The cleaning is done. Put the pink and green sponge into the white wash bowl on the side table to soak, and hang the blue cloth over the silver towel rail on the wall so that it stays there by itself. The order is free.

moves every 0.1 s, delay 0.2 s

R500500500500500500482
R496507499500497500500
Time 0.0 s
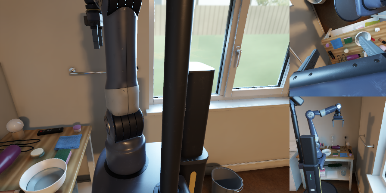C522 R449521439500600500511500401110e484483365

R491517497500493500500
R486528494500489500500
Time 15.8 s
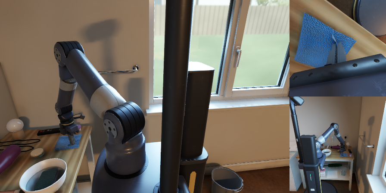C522 R394657447505600497582494443003e423525421

R498464501
R497456502
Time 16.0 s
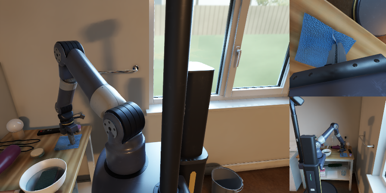C522 R394655448505600497582494443003e424524420

R498452503500501500500
R499452504501502501500
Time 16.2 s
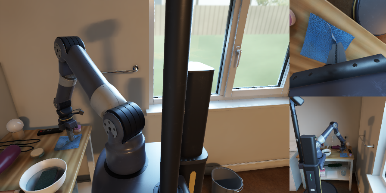C522 R393648448505600497582495443003e426519418

R500451505502503501500
R502451506502504501500
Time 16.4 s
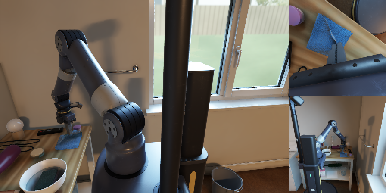C522 R393637449504600497582495442003e430513414

R503452508503506502500
R505451510505508503500
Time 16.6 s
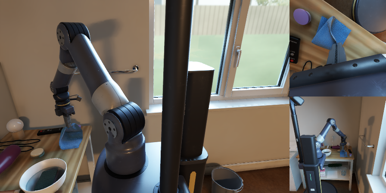C522 R392626450503600499580497440003e435507411

R507451511506509503500
R509451513506511504500
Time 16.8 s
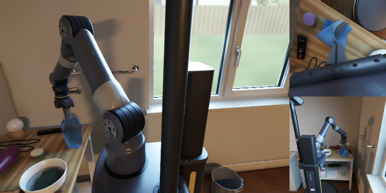C522 R393618451502600500579498438003e440502407

R511451515507513505500
R513453516508514505500
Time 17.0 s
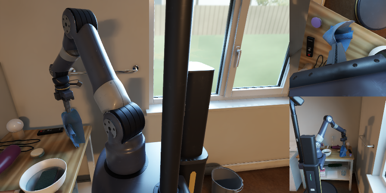C522 R394605454500600505573504432003e445497403

R514454516509515505500
R514456516509515505500
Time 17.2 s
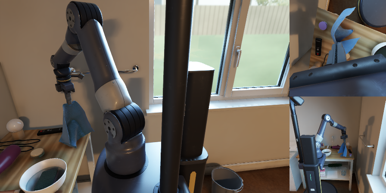C522 R397594458497599511566510425003e451493400

R514457516509515505500
R515458517509515505500
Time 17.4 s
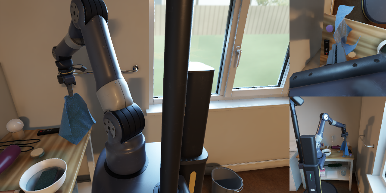C522 R399586460495599516559516421003e456490395

R515458517508515505500
R515458516508515505500
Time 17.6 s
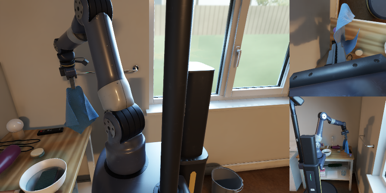C522 R403574465493596525546526415003e461488392

R515459516509514505500
R514461515509513505500
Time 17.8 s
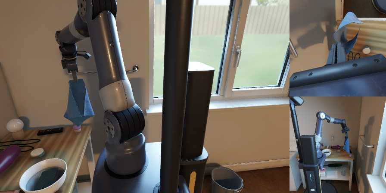C522 R406565469492594532534533412003e465486389

R511469511506511504500
R507479508504508502500
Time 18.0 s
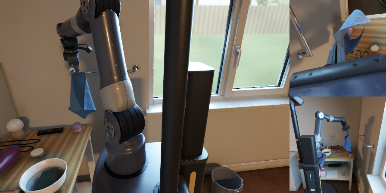C522 R409556472493592539523540411003e468485386

R504488505503504501500
hold
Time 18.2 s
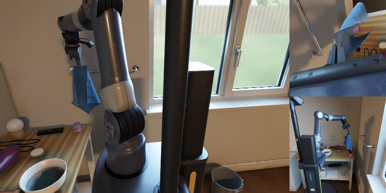C522 R412548475493589544514545412003e470485384

hold
hold
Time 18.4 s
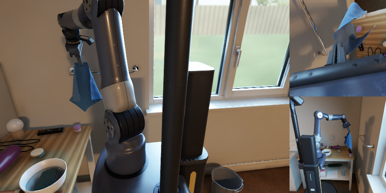C522 R413545476494588547511547412003e470485384

hold
hold
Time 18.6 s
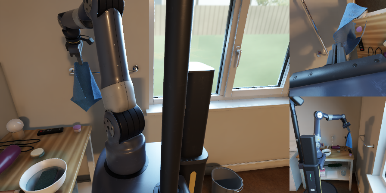C522 R413545476494588547511547412003e470485384

R499501499
hold
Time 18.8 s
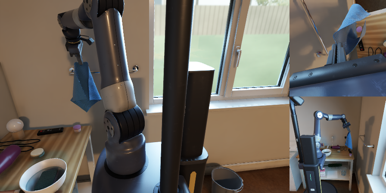C522 R413545476494588547511547412003e470485384

hold
hold
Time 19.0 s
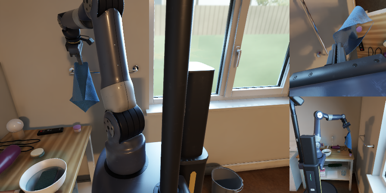C522 R413546476494588547511547412003e470485384

hold
hold
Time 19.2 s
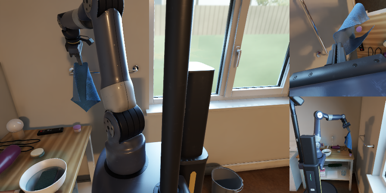C522 R413546476494588547511547412003e470485384

hold
hold
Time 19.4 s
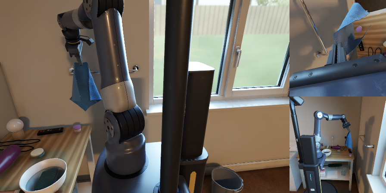C522 R413546476494588547511547412003e470485384

hold
hold
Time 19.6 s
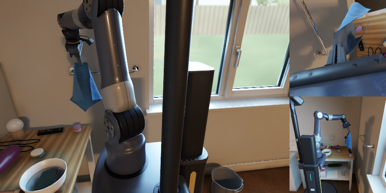C522 R413546476494588547511547412003e470485384

hold
hold
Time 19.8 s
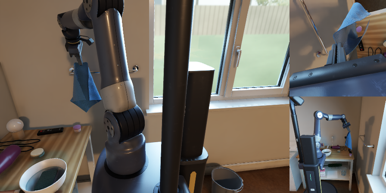C522 R413546476494588547511547412003e470485384

hold
hold
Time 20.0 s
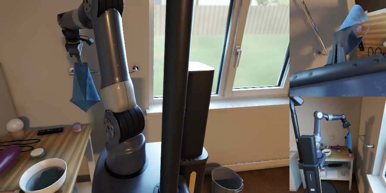C522 R413546476494588547511547412003e470485384

hold
hold
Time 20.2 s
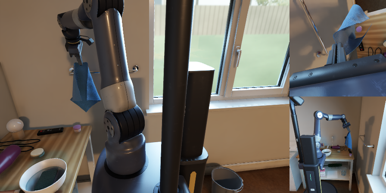C522 R413546476494588547511547412003e470485384

R500500500
hold
